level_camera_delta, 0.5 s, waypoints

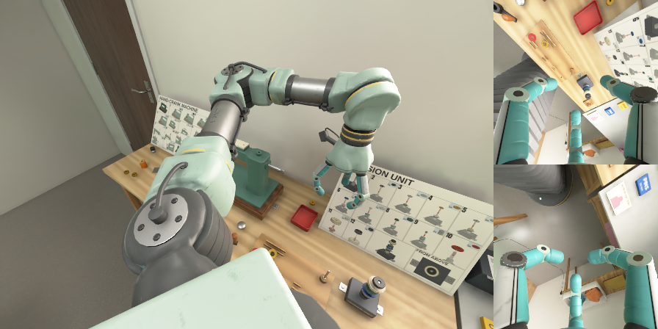R 402 310 -279, 0 100 0, 100 0 -9, 40, tips 0 -28 133, 24 14 133, -24 14 133. L 229 374 327, 5 100 -8, 64 3 77, 72, tips 0 50 147, 35 -20 147, -36 -21 147. Base. Head 65 41. Camera 707, 0 65 76, 100 0 0

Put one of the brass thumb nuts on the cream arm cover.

R500500500500500500501t500500500i500499500m500500499 L470600570500502501466t500478500i487508500m514508500 B500501500
